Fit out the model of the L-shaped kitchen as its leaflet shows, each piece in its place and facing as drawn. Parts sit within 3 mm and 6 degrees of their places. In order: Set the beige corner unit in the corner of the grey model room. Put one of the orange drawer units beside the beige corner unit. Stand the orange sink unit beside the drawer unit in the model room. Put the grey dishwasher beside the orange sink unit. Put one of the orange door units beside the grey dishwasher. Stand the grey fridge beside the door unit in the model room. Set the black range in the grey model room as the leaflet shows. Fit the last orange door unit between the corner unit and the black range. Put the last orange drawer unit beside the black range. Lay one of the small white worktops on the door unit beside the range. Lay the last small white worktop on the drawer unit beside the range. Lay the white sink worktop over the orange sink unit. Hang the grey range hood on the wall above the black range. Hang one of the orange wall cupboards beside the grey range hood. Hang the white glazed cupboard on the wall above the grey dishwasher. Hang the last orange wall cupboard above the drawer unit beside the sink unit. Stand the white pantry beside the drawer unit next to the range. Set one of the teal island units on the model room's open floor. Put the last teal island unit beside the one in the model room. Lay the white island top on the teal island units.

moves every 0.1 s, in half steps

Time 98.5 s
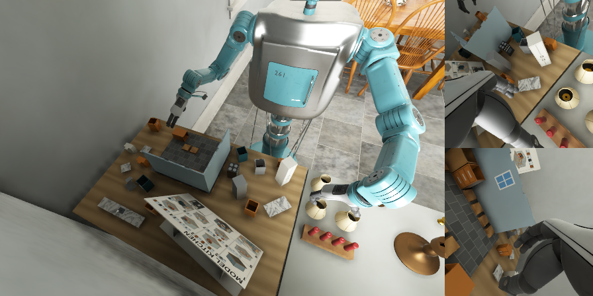C556 R431681417450586507466488407056t515511624i524582625m507582625e484667497 L578662301529594481578465448096t515512623i521394624m504394625e623620349

R606528521524500558500
R589552521524500558500
R564582515524500558500e613506525
R540608508526498556500e569500513
R521624501526498554500e514504494
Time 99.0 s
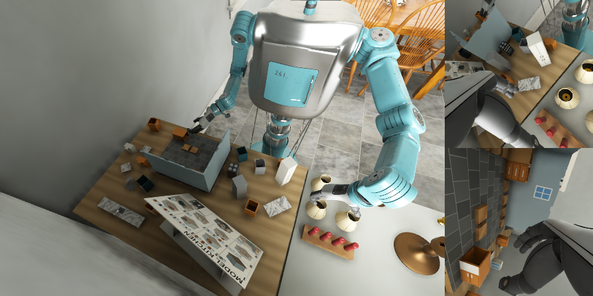C556 R449700421415547523471493404056t515511624i524582625m507582625e512671504 L579662301529594481578465448096t515512623i521394624m504394625e623620349

R504622501521498549500e487512473
R486600506517496540500
R477572509511498525500
R483536509504500513500
R493512504
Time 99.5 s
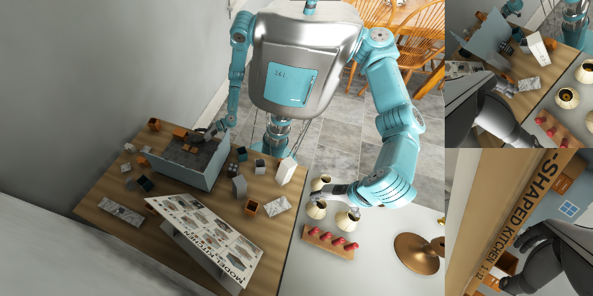C556 R446718423405520525474496404056t515511624i524582625m507582625e508673497 L578662301529594481578465448096t515512623i521394624m504394625e623620349

hold
hold
R480500506t500505500i500496500m499496500
R462502513501502499500t500506500i500495500m499495500
R458504514i500495500m500495500
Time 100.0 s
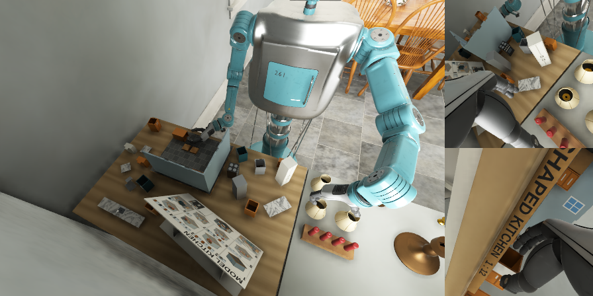C556 R441719424406521526473497404048t515515624i524578625m506578625e506673498 L578662301529594481578465448096t515512623i521394624m504394625e623620349

R465504516t500504500i500495500m500495500
R473502513t500504500i500495500m500495500
R480502509t500504500i500495500m500495500
R489502506t500504500i500495500m500495500
Rt500504500i500495500m500495500
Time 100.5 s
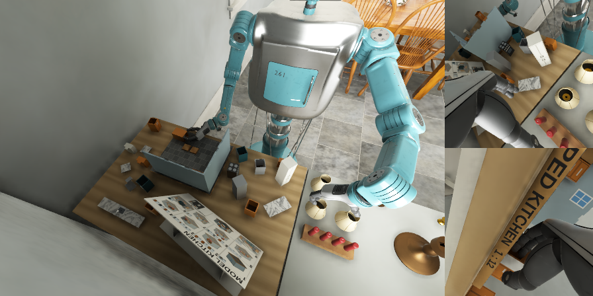C556 R435719427406521526473497404035t516520624i524571625m506570625e503672499 L578662301529594481578465448096t515512623i521394624m504394625e623620349

Rt500504500i500495500m500495500
R500500500t499504500i500495500m500495500
Rt499504500i500495500m500495500
Rt500505500i500495500m500495500
Rt500505500i500495500m500495500
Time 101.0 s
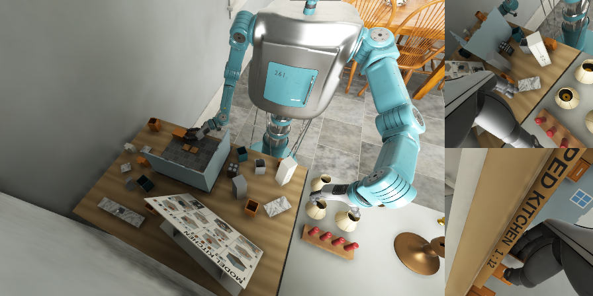C556 R435720427406521526473497404022t515527625i524563625m506563625e503672499 L578662301529594481578465448096t515512623i521394624m504394625e623620349

Rt500505500i500495500m500495500
Rt500505500i500495500m500495500
Rt500505500i500495500m500495500
Rt500505500i500495500m500495500
Rt500505500i500494500m500495500
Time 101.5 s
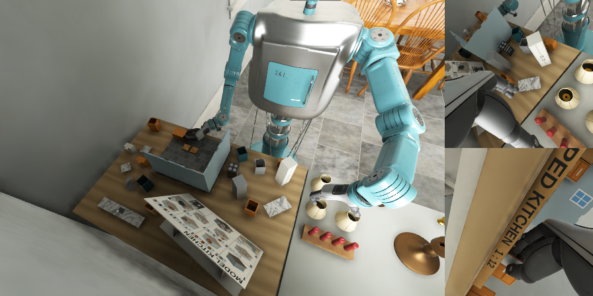C556 R435720427406521526473497404007t515534625i524556626m506555625e503672499 L578662301529594481578465448096t515512623i521394624m504394625e623620349

Rt500505500i500494500m500495500
Rt500505500m500496500
hold
Rt500505498i499497499m500498499
Rt501510496i498495498m500496497
Rt501514495i498493497m499494496
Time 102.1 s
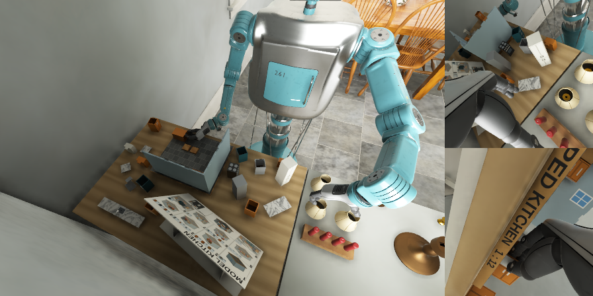C556 R435720427406521526473497404000t515537624i524551626m507552625e503672499 L578662301529594481578465448096t515512623i521394624m504394625e623620349

hold
Ri498493497m499494497
hold
hold
R506476497499500496500
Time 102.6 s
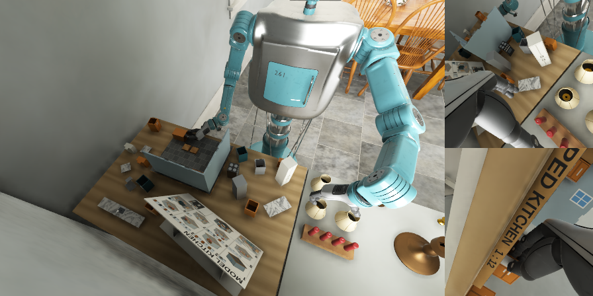C556 R435720427406521526473497404000t515538624i524551625m506551625e503672499 L578662301529594481578465448096t515512623i521394624m504394625e623620349

R516452493496500490500
R538440479489500472500
R556442463483502455500e525498511
R551450443479504448500e507506484
R529460428477504443500
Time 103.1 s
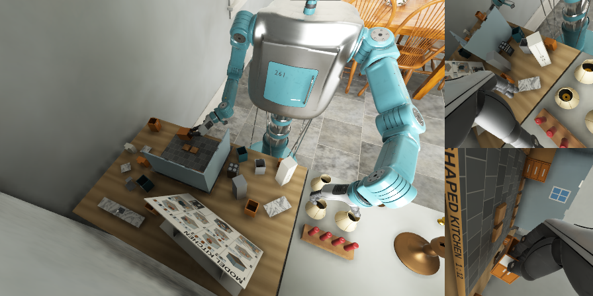C556 R445707419417551523470494405000t515538624i524551625m506552625e507672501 L579662301529594481578465448096t515512623i521394624m504394625e623620349

R511470421476502442500
R500476418476500442500
R493478419476502442500
R490480419474502441500
R487484419473502442500
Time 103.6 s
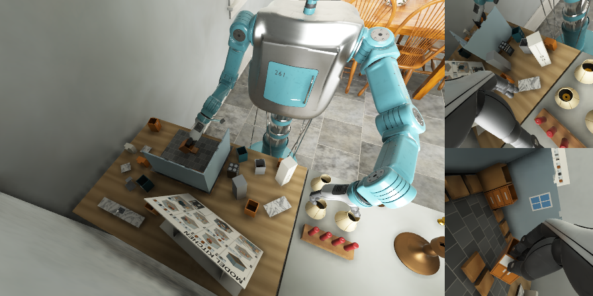C556 R447702397455589508464490407000t515538624i524551625m506552625e496675484 L578662301529594481578465448096t515512623i521394624m504394625e623620349

R484484417473502442500
R483486412473502442500
R481488411474502444500
R486498418479502453500
R490506431483500466500
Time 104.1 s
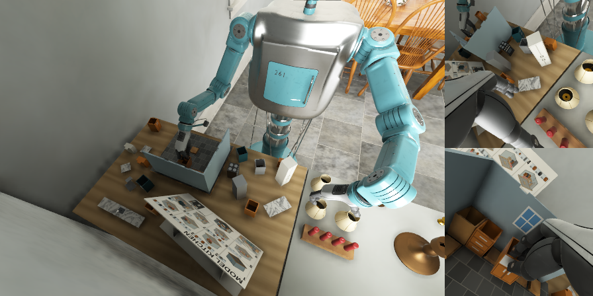C556 R444699373504599487457490410000t515538624i524551625m506552625e485672463 L578662301529594481578465448096t515512623i521394624m504394625e623620349

R494508460490500482500
R499502487
hold
hold
hold
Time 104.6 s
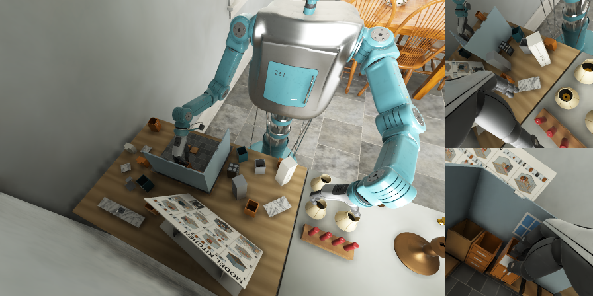C556 R444700368512598482456489411000t515538624i524551625m506552625e483670459 L578662301529594481578465448096t515512623i521394624m504394625e623620349

hold
R499514499497502497500
R500524494496502496500
R503530489
R506526483
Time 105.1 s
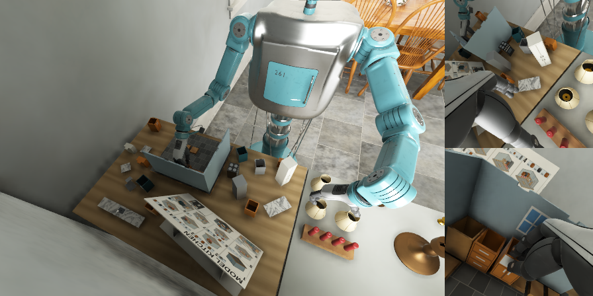C556 R444705366514597480455488411000t515538624i524551625m506552625e484671458 L578662301529594481578465448096t515512623i521394624m504394625e623620349

R504516487
R501508496
hold
hold
R500506500
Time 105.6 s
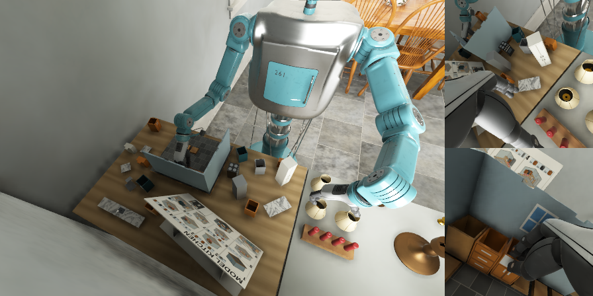C556 R444707365513597480455488412000t515538624i524551625m506552625e485671457 L578662301529594481578465448096t515512623i521394624m504394625e623620349

R500510500
R501512501
R501510501
R500506500
Rt502514495i499494498
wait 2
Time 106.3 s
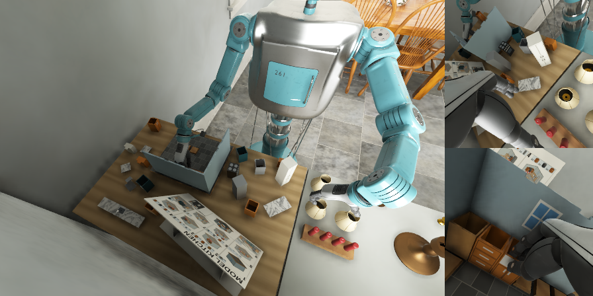C556 R444709365513597480455488412000t515537624i525551626m506552625e485671457 L578662301529594481578465448096t515512623i521394624m504394625e623620349

Rt501507498i499497499m500497499
R500502500t499500500i499500500m500499500
R500500500t500499500i499501500m500501500
R500498500t500499500i500502500m500502500
R497488500t500498500i500502500m500503500
R496476501t500497500i500503500m500503500
R494462503t500495500i500508500m500507500
R494458503
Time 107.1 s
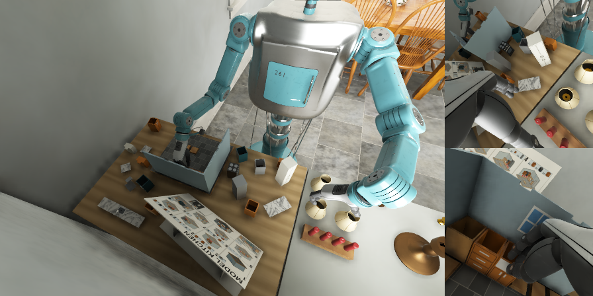C556 R444704366513597480455488411008t515533625i524555626m506556625e484670458 L578662301529594481578465448096t515512623i521394624m504394625e623620349

R496470501t500499500
hold
hold
Rt500501500
R500498503t500499500i500502500m500503500
R497488523t500495500i500506500m500507500
